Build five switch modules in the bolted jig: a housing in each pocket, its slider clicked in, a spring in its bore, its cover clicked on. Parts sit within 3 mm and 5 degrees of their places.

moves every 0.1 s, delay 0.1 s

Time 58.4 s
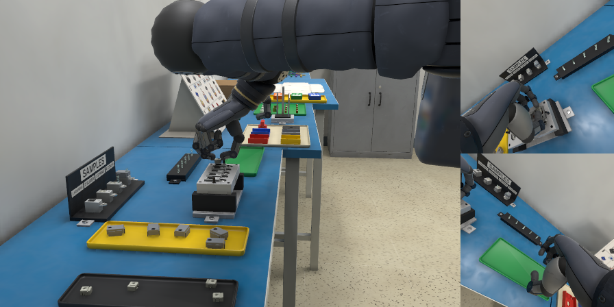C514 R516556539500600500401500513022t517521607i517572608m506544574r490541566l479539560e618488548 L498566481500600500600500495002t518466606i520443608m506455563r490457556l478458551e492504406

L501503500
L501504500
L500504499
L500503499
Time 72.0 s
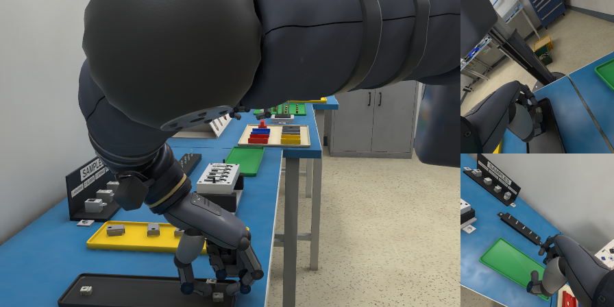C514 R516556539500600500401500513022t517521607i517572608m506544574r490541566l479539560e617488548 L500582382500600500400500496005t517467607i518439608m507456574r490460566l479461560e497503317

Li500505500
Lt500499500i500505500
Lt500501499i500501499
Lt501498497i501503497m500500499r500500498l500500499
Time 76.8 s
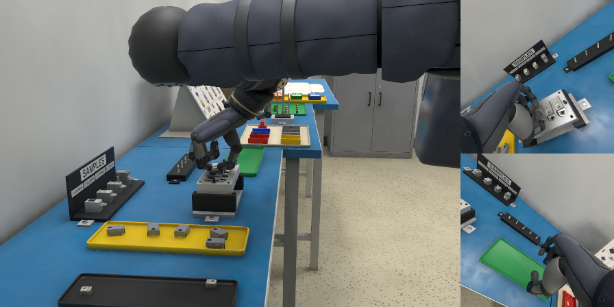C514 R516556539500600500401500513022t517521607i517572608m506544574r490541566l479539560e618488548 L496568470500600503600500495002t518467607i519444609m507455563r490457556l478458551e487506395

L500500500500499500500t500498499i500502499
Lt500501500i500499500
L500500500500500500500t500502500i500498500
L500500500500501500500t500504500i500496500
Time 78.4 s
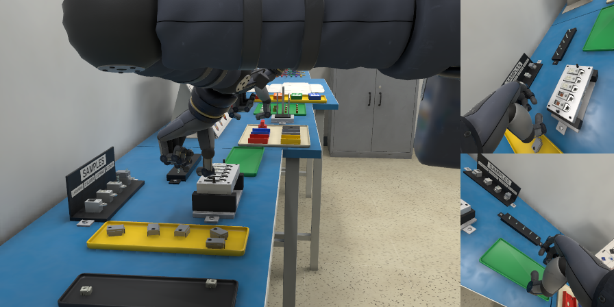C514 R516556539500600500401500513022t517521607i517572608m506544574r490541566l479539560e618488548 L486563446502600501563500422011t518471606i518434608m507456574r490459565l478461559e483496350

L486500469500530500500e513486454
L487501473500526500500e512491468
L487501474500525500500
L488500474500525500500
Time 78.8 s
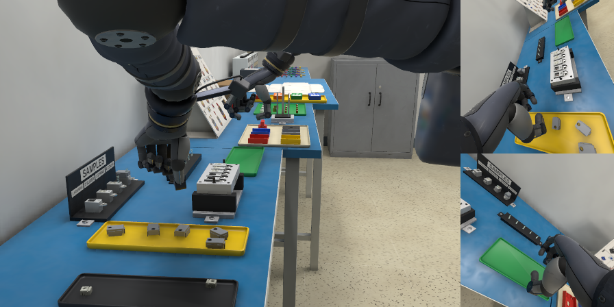C514 R516556539500600500401500513022t517521607i517572608m506544574r490541566l479539560e618489548 L480564433502600500525500403011t518471606i518434608m507456574r490460566l478461559e488492333

L488500475500525500500
L488502475500525500500e507517484
L488503474500525500500e506525485
L487504470500528500500e506524489
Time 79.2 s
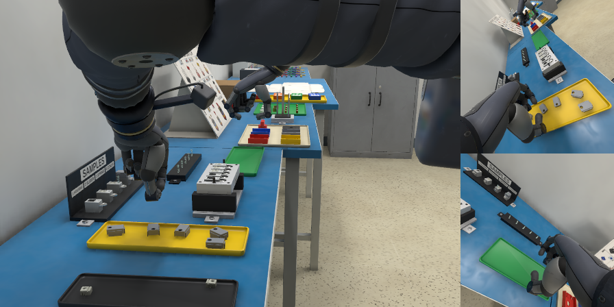C514 R516556539500600500401500513022t517521607i517572608m506544574r490541566l479539560e618488548 L474564422502600500489500401011t518471606i518434608m507456574r490460566l478461559e492498325

L485505465500534500500e503515495
L483506462500538501500e498510504
L481509459500543501500e494508511
L479514455500548500500e490507519
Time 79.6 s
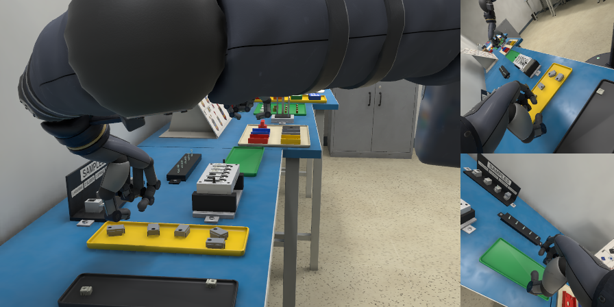C514 R516556539500600500401500513022t517521607i517572608m506544574r490541566l479539560e618488548 L467567405500600500438500422011t518471606i518434608m507456574r490460566l478461559e492503325

L480516458500550500500
L484517464499549501500
L488518473499542501500
L491517481499534500500e493504520
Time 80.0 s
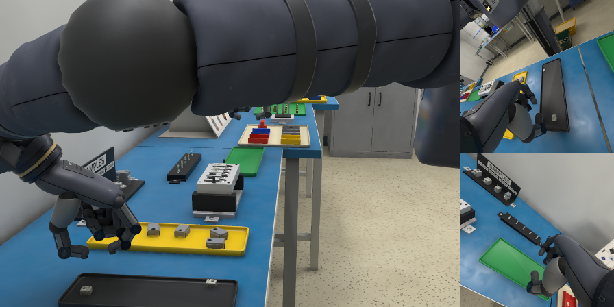C514 R516556539500600500401500513022t517521607i517572608m506544574r490541566l479539560e618488548 L460574390500600501402501479011t518471606i518434608m507456574r490460566l478461559e488507335

L495515489499520501500e495502513
L497511495499507501500
L499507498
hold
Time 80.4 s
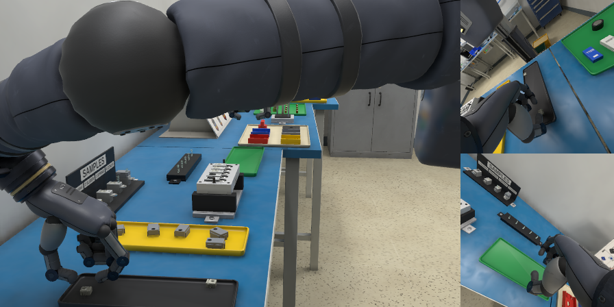C514 R516556539500600500401500513022t517521607i517572608m506544574r490541566l479539560e618488548 L458579386500600501400500497011t518471606i518434608m507456574r490460566l478461559e486508338

hold
hold
L499502501500501500500
L499504502
L499504502
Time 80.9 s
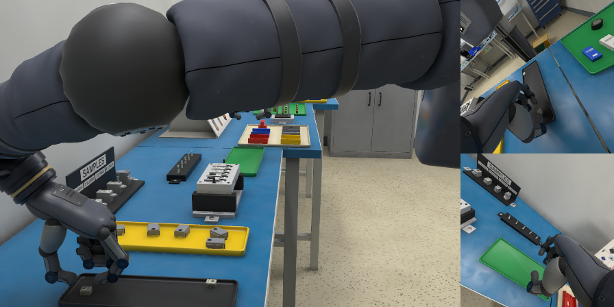C514 R516556539500600500401500513022t517521607i517572608m506544574r490541566l479539560e618489548 L458580387500600500400500498011t518471606i518434608m507456574r490460566l478461559e486508339

L500504501t500496500i500504500
L500504500t500495500i500505500
L500504500
Li501505500
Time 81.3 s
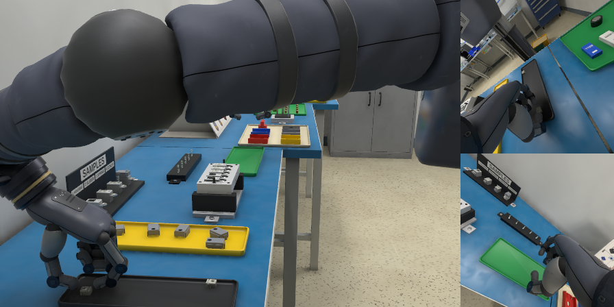C514 R516556539500600500401500513022t517521607i517572608m506544574r490541566l479539560e618489548 L458582387500600500400500498006t518468606i518438608m507456574r490460566l478461559e486509340

Li501505500
Lt500499500i501505500
Lt500498500i500505500
Lt500500499i500501499
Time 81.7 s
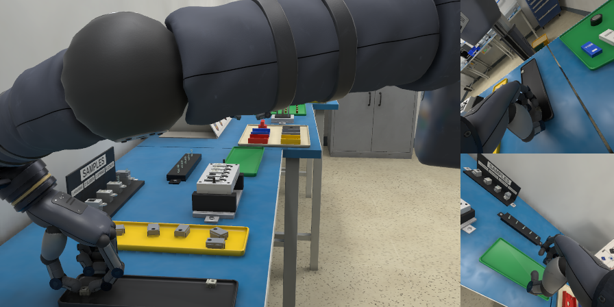C514 R516556539500600500401500513022t517521607i517572608m506544574r490541566l479539560e618489548 L458582387500600500400500498002t518467606i519443608m507456574r490460566l478461559e486509340

Lt500497498i500503498m500500498r500500498l501500499
L500500500t501493496i501506496m500500497r500500497l501500497
L500496500m500500497
L501492500t501492496i502508496m500500497r500500497
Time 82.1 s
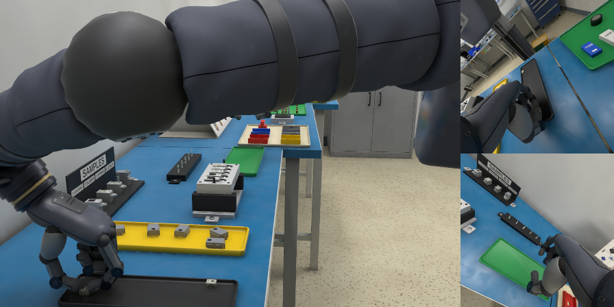C514 R516556539500600500401500513022t517521607i517572608m506544574r490541566l479539560e618489548 L458582387500600500400500498002t518466606i518443608m507456572r490460564l479461557e486509340

L501488500m500500497r500500497l500500498
L501485500500498500500m500500497l500500498
L502480505500488500500m500500497r500500497l500499498
L505477512500475500500e504490486
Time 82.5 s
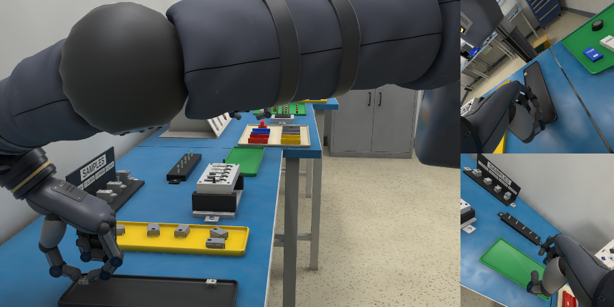C514 R516556539500600500401500513022t517521607i517572608m506544574r490541566l479539560e618489548 L458576387500600500400500495002t518466606i520443608m507456568r490460561l479460555e487507337

L512477523500463500500m500500497r500499497l500499498e507489480
L517478533500455500500
L521481541500452500500m500500497l500499498
L523484546500452500500m500499498r499499498l500499498
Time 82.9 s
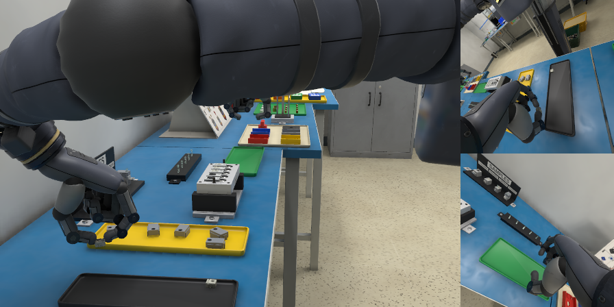C514 R516556539500600500401500513022t517521607i517572608m506544574r490541566l479539560e617488548 L464566399500600499420499441002t518466606i520443608m507456565r491459558l479459553e491503327

L522488544501456500500e507491486
L520492540501461500500e503486492
L518495536501465501500t501492496m500500499r500498499e501487498
L516496532501470501500e498486504
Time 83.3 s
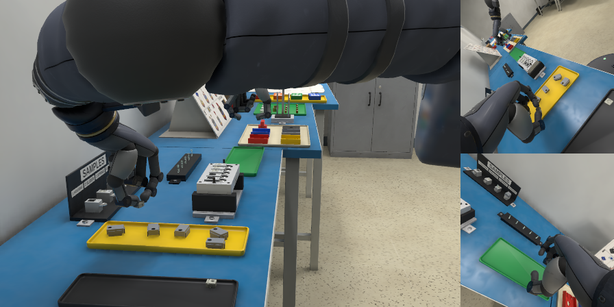C514 R516556539500600500401500513022t517521607i517572608m506544574r490541566l479539560e617488548 L473562417500600499470499404002t518466606i520443608m507455563r490459556l478458551e492498324

L514498528501473500500
L513498526501474500500
L514498526500474500500
L514499526500475500500e490487523
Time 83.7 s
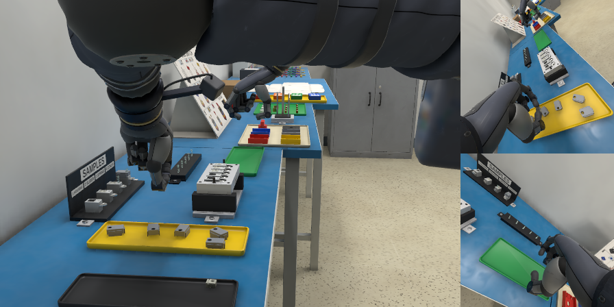C514 R516556539500600500401500513022t517521607i517572608m506544574r490541566l479539560e618489548 L479561429500600499511499401002t518466607i520443608m507455563r490457556l478458551e490493330

L513500526501475500500
L512499526500474500500
L514500529500470500500
L516500535501465501500
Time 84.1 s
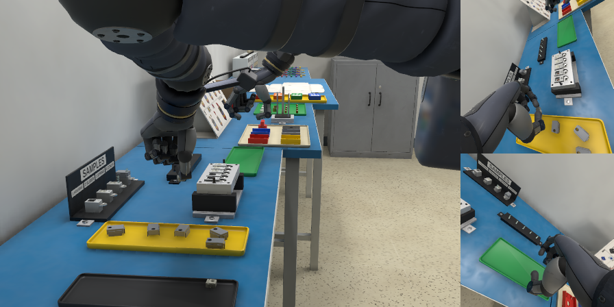C514 R516556539500600500401500513022t517521607i517572608m506544574r490541566l479539560e618489548 L484561441500600499548499412002t518466607i520443608m507455563r490457556l478458551e484492345

L518499539501461501500
L518499539500456500500e495505581
L517501535500454500500e504505584
L514506527500460500500e509510568
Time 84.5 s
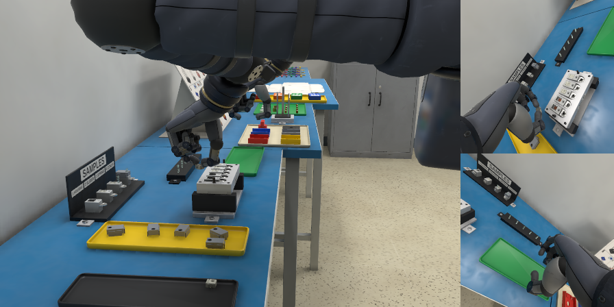C514 R516556539500600500401500513022t517521607i517572608m506544574r490541566l479539560e617488548 L492560457500600500589500455002t518466607i520443608m507455562r490457556l478458551e482495378

L510510518500470500500e511514550
L504512508500483500500e507512527
L501510502
hold
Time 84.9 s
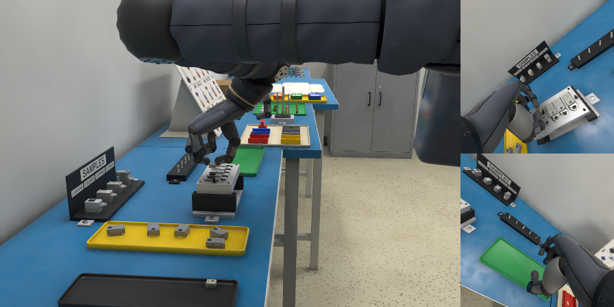C514 R516556540500600500401500513022t517521607i517572608m506544574r490541566l479539560e618488548 L496565464500600500600500491002t518466607i520443608m507455562r490457556l478458551e485500391

hold
L500500500
hold
hold
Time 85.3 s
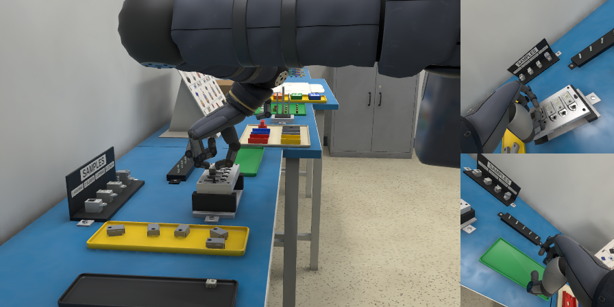C514 R516556539500600500401500513022t517521607i517572608m506544574r490541566l479539560e618488548 L496565464500600500600500491002t518466607i520443608m507455562r490457556l478458551e485500391

L500502499
L500503499500499500500
L500504500
L500504500
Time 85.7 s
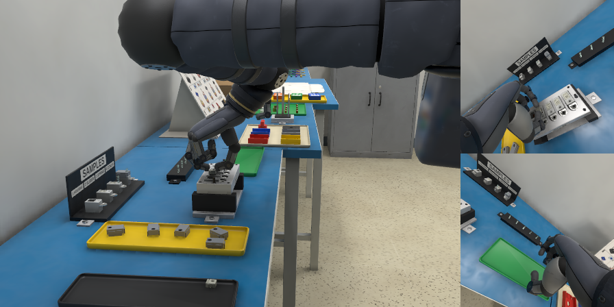C514 R516556539500600500401500513022t517521607i517572608m506544574r490541566l479539560e618488548 L496567464500600500600500492002t518466607i520443608m507455562r490457556l478458551e485501391

L500504500
hold
L500501500
hold
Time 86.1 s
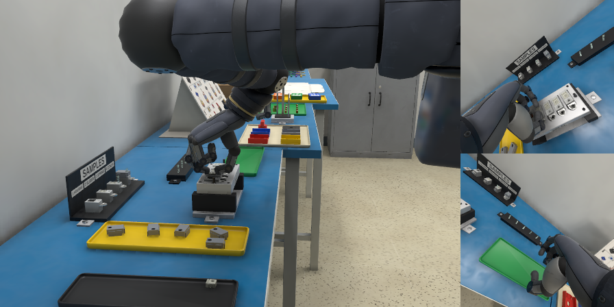C514 R516556539500600500401500513022t517521607i517572608m506544574r490541566l479539560e618488548 L496568464500600500600500492002t518466607i520443608m507455562r490457556l478458551e485501392

hold
Lt501494497i500506497
Lt500498499i500502499
Lt500501500i500499500
Lt500503500i500497500
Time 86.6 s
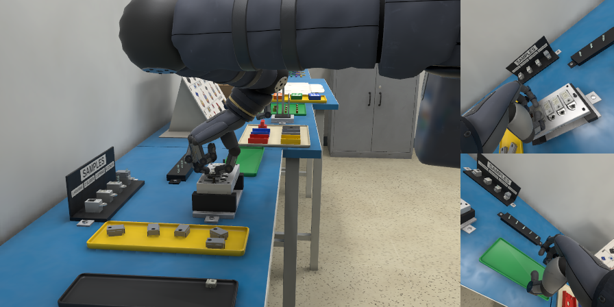C514 R516556539500600500401500513022t517521607i517572608m506544574r490541566l479539560e618488548 L496568464500600500600500492002t518466607i519443608m507455562r490457556l478458551e485501392

Lt500504500i500496500
Lt500505500i500494500m500500501
L500497499t500503500i499493500m500501505r500501502l500501501
L500492499m500502507r500502506l501502505
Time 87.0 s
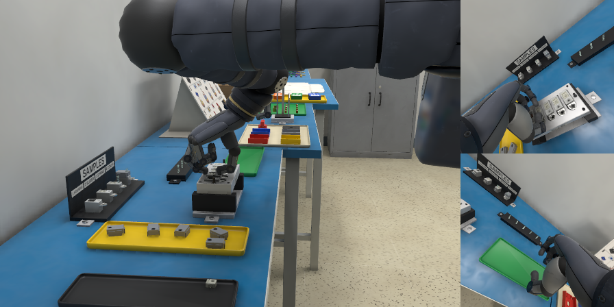C514 R516556539500600500401500513022t517521607i517572608m506544574r490541566l479539560e618488548 L496568464500600500600500492009t518471606i519438608m507455563r490457556l478458551e485501391

L500487500m500501509r500502505l500502504
L500485499500502500500i499500500r500503505l501502504
L501491491500512500500m499499504r500502503l501502503
L501499481500523500500r500501503l501501503e492491466
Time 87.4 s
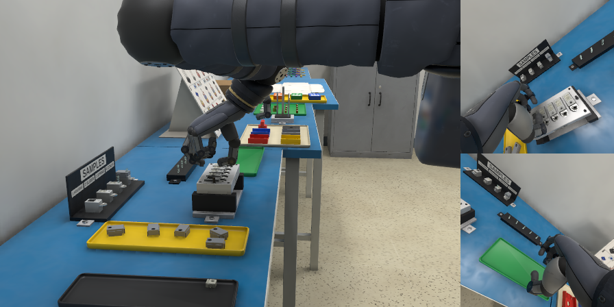C514 R516556539500600500401500513022t517521607i517572608m506544574r490541566l479539560e618488548 L496563464500600500599500488011t518472606i518434608m507457572r490460562l478461556e484498388

Re500499500 L500502472500534500500m500500501e490489446
L501502465500543500500m500500501r500500502e493491430
L502500460500546500500r500499501l500499501e499490419
L502501459500546499500r500499501e508492420
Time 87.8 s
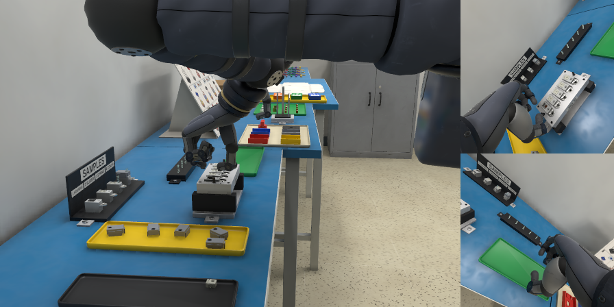C514 R516556539500600500401500513022t517521607i517572608m506544574r490541566l479539560e618488548 L496563451500600500578500438011t518472607i518435608m506457574r490461565l479462558e481494360

L501500463500542499500r500499501l500499501e514492431
L502501466500538500500e516484444
L501500469500534500500e517480459
L500500474500529499500
